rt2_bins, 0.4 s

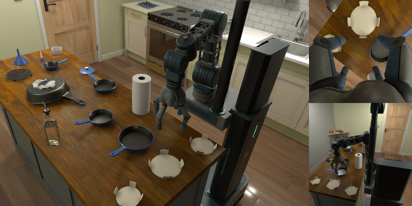R -24 481 189, 0 -1 -100, 100 9 0, 115, tips 0 -66 158, 68 0 158, 0 68 158, -68 0 158. Base. Camera -539 1118 818, 57 -60 -56, -69 -72 5

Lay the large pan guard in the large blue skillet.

0 127 136 88 130 127 128 125 128 140 128 117 128 128 128 117 128 139 128 128 128 128 128
